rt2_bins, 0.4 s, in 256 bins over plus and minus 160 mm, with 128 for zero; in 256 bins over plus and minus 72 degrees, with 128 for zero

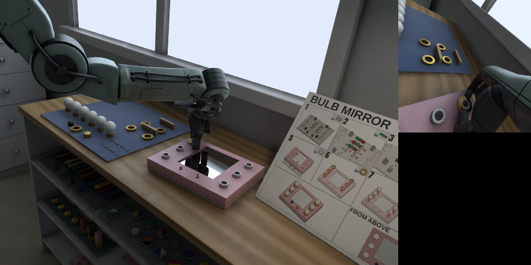R 658 -132 37, 1 2 -100, 70 71 2, 16, tips 22 32 129, 23 80 131, 8 54 76, -14 52 67. Base. Camera -21 -716 498, 69 58 -43, 67 -74 9

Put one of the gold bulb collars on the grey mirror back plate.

0 128 128 128 128 128 128 209 128 122 129 127 136 130 128 128 128 128 128 128 128 128 128
